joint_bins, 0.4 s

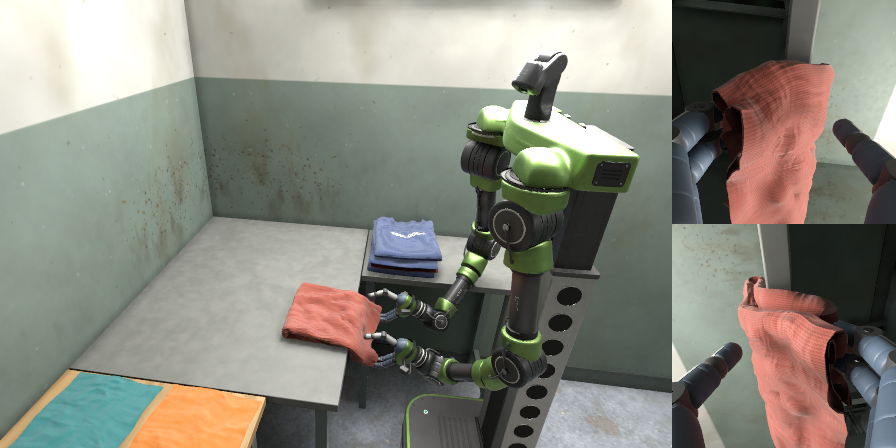R joints -50 -24 80 -140 -82 -40, 405 -109 813, 99 0 -12, -12 0 -99, 71, tips 0 -44 145, 12 46 147, -12 42 147. L joints -50 -17 68 -143 -90 -36, 413 95 798, 100 0 -3, 3 0 100, 78, tips 0 50 146, 12 -46 147, -12 -43 147. Torso joints 607. Base. Camera 411 1097 1760, 10 -88 -46, -99 -12 2

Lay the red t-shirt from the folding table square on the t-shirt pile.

121 123 136 135 128 121 113 128 133 128 128 123 128 128 124 128 117 119 145 140 133 116 131 128 125 128 128 133 128 128 132 128 128 128 128 128
